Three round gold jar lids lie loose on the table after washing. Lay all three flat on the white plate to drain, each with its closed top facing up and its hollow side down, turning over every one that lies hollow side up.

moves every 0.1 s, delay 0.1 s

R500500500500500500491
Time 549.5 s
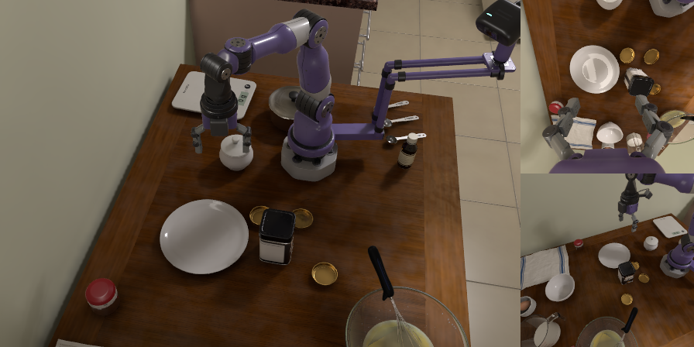C550 R482695426500600500600500502082

R505504495499501501500
R513509487497503503500
R523514479494504504500
R530519472492505504500
R535522469491506503500
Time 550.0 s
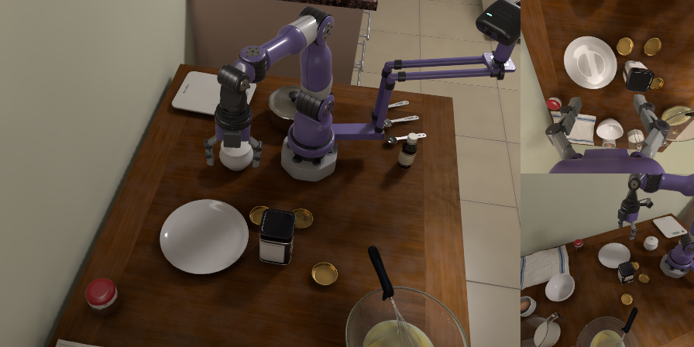C550 R491701418494600493600506496073

R536523470490506503500
R535523470489506503500
R535523470489506502500
R536524471489506502500
R536524471488506502500
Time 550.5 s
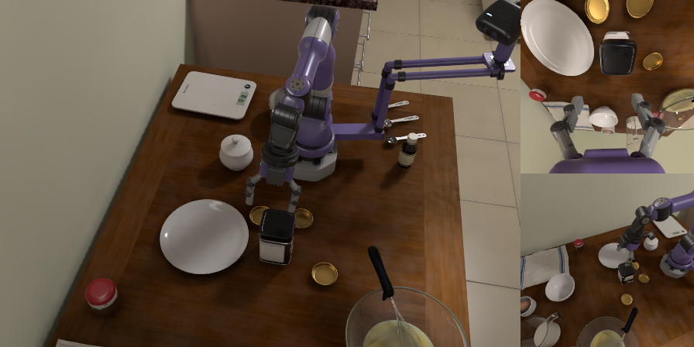C550 R511715402486596475598510482073

R536525473487506502500
R537526476487506502500
R536529480486507502500
R535533486485507502500
R531536494485508502500
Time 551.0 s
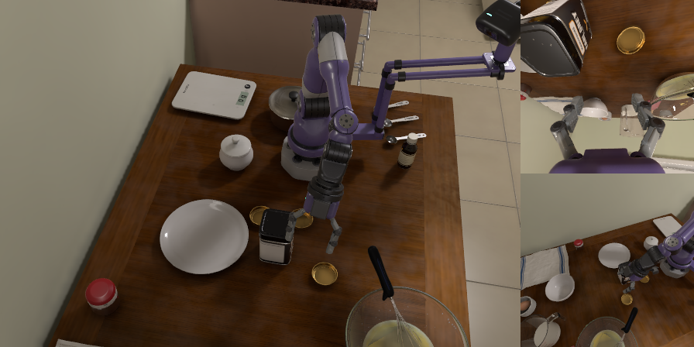C550 R530730390476586455594509468073

R525538503484509502500
R518536509485508501500
R512531512487507500500
R507523511491506500500
R503514508495503500500
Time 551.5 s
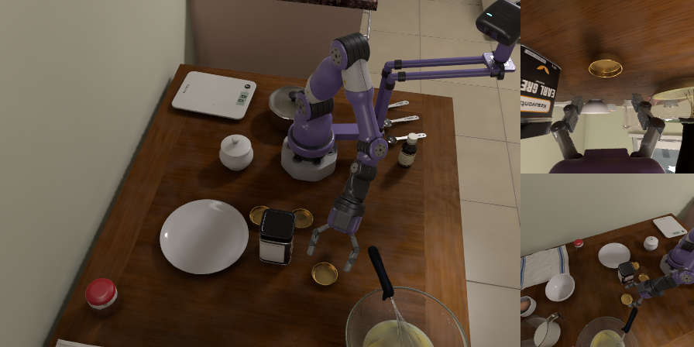C550 R539748394467572439588501453073

R501507504497501500500
hold
hold
hold
hold
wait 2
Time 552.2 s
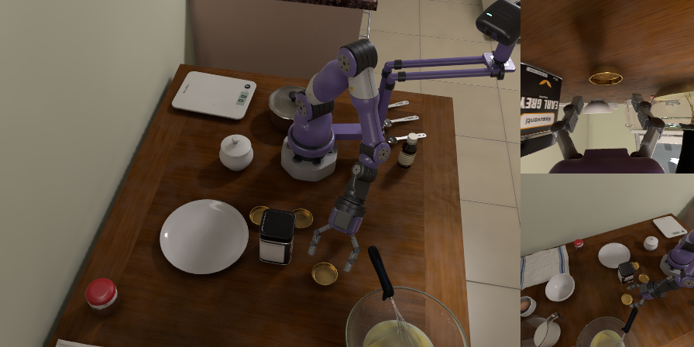C550 R539749395466570438588500452073

R499509498
R498517497
R497518497
R498515497
R499510498
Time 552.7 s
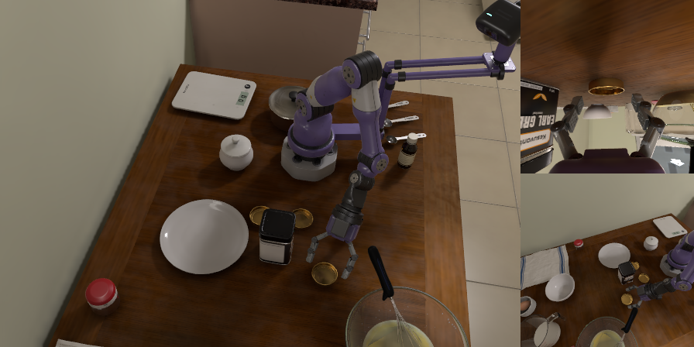C550 R538757393466570438588500452073

R499505499
R499502499
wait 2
R500500500500500500481
R500501500
hold
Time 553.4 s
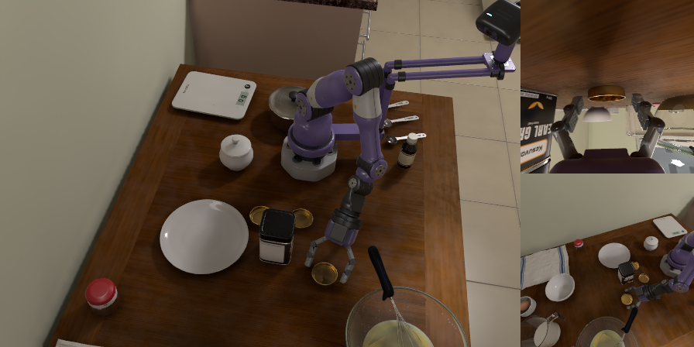C550 R538758393466570438588500452073

hold
hold
hold
hold
hold
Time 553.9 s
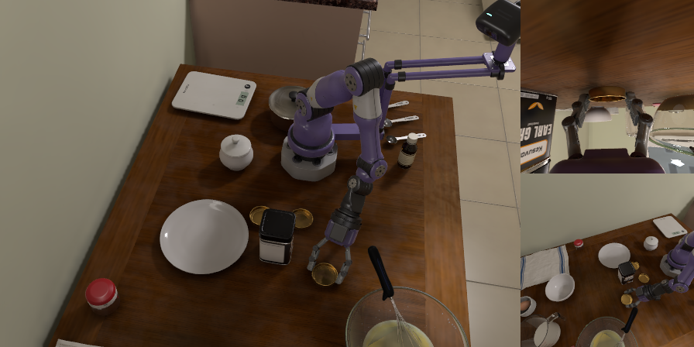C550 R538758393466570438588500452056

R498493495504498502497
R496486489508496505500
R493482486511494507500
R491480487513492507500
R489481491514491507500
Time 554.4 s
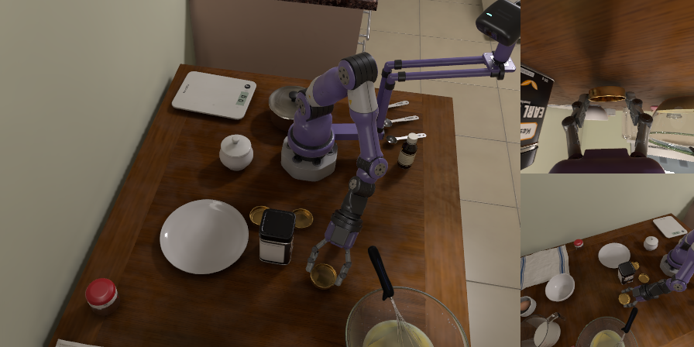C550 R536752388464575445590513459056

R487484494514491507500
R484487496514491507500
R482490498515491507500
R480493500515492508500
R478494500514492508500
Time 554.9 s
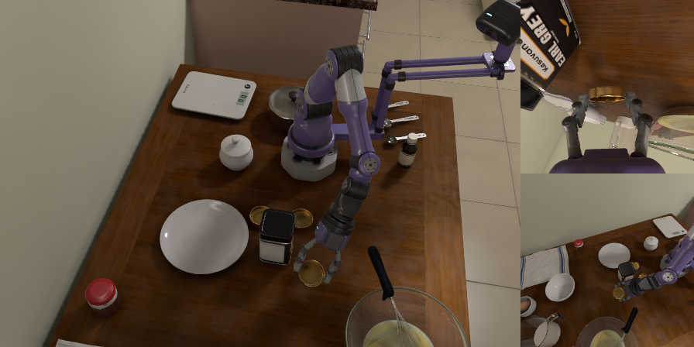C550 R527744386462584461593533481056

R475495499514492507500
R473495498515492507500
R471496498515492508500
R469496498515492508500
R468497499515492506500
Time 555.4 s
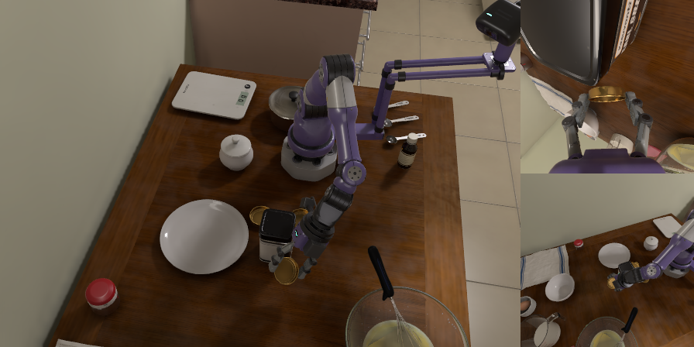C550 R513742385455587479588547507056

R467497501516492506500
R466498503516492506500
R466500505516492505500
R466501508516493504500
R467502511516493504500
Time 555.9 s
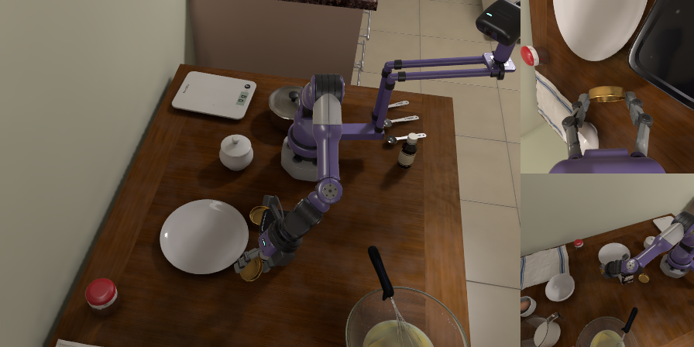C550 R494741387449586499580549535056

R469503513516492504500
R471504515517492504500
R474504518517493505500
R477503520517493505500
R479503520516492505500
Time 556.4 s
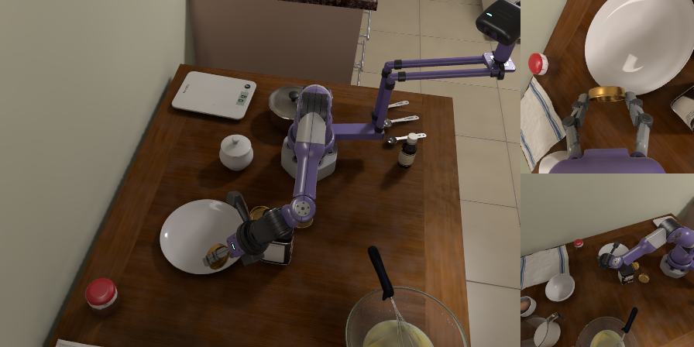C550 R478743395442579518571539559056

R480503520516493505500
R482502519517493506500
R483503519517493506500
R483504518517494505500
R482504517517494505500
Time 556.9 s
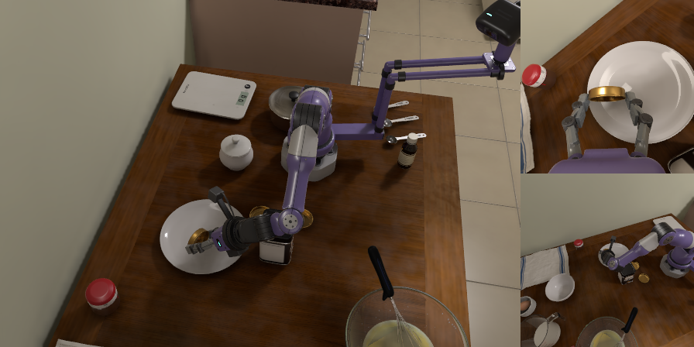C550 R467745406432566532559523578056

R482506516517494505500
R483508515516494504500
R485508512514496503500
R488507509511497503500
R493505505506498502500
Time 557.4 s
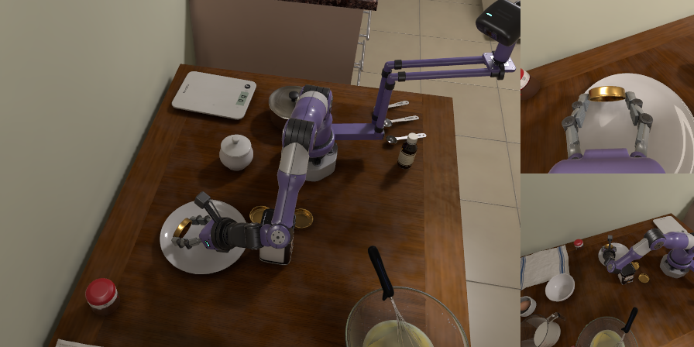C550 R458748414424549542550502587056

hold
hold
hold
R500506499
R500512499
R500511500
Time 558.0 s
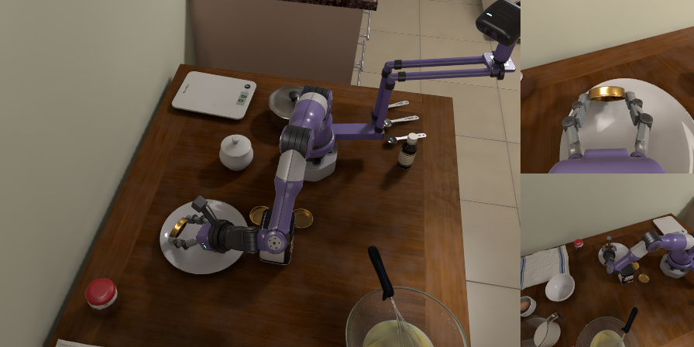C550 R457751414423547543548500587056

R501507500
R503505498
R506504497500500498500
R505504497497500493500
R503503498493500487500
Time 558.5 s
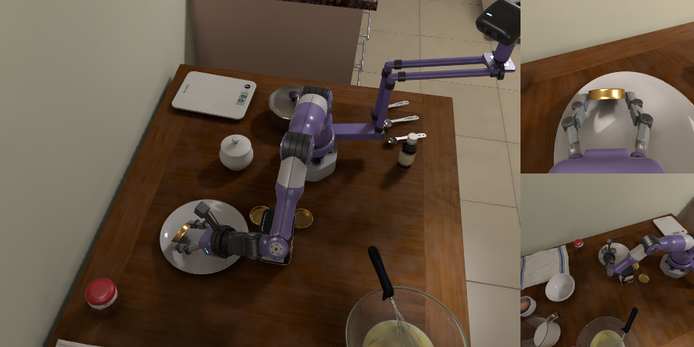C550 R459754413423548543548500587057

R502502498491500484500
R503502499491500484500
R503502499491500484500
R503503499491500484500
R503503498491500484500
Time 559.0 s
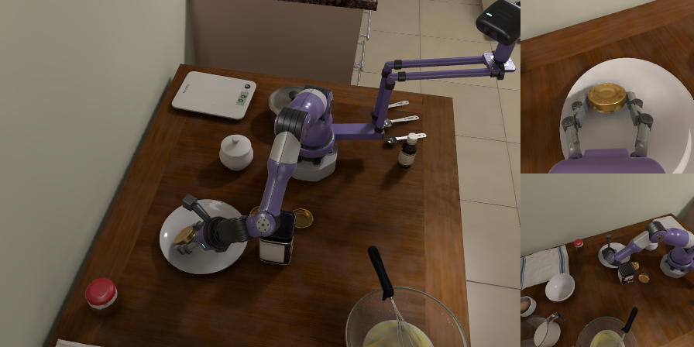C550 R460755412441574532548500588057

R502503499491500484500
R502503499491500484500
R502503499491500485500
R501504499492500485500
R501504499492500484500
